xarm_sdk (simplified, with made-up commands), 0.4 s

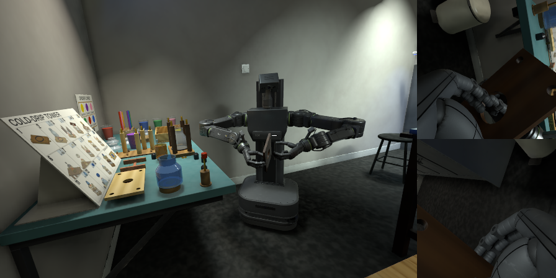R 602 39 702, 12 98 -14, 75 -18 -64, 23, tips 12 14 104, 20 50 105, 5 50 106, -9 36 47, -18 35 43. L 542 93 750, -10 -99 13, -75 16 64, 48, tips 13 -9 105, 20 -69 105, 5 -69 105, -8 -34 55, -18 -33 50. Base. Camera 1465 147 1032, -89 -39 -24, -39 92 -7
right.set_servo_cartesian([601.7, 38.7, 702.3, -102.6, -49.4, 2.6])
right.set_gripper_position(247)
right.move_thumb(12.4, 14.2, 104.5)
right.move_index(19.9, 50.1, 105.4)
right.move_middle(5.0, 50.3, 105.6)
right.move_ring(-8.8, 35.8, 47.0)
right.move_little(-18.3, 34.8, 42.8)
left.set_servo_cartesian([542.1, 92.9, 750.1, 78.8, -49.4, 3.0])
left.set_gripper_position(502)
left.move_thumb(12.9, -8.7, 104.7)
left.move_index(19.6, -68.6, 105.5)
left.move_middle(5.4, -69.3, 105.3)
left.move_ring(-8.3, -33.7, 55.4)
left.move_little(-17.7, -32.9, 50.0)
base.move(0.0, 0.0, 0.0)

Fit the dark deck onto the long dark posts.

right.set_servo_cartesian([601.6, 38.7, 702.3, -102.6, -49.3, 2.6])
right.set_gripper_position(89)
right.move_thumb(15.5, 39.1, 98.5)
right.move_index(17.9, 38.4, 101.0)
right.move_middle(4.5, 38.4, 100.7)
right.move_ring(-9.0, 36.1, 46.9)
right.move_little(-18.0, 34.8, 42.8)
left.set_servo_cartesian([540.1, 82.3, 751.4, 78.5, -49.7, 3.2])
left.set_gripper_position(400)
left.move_thumb(12.9, -11.5, 104.3)
left.move_index(19.6, -66.6, 105.0)
left.move_middle(5.4, -67.1, 104.8)
left.move_ring(-8.3, -33.8, 55.2)
left.move_little(-17.3, -32.9, 50.5)
base.move(0.1, -0.1, 0.0)
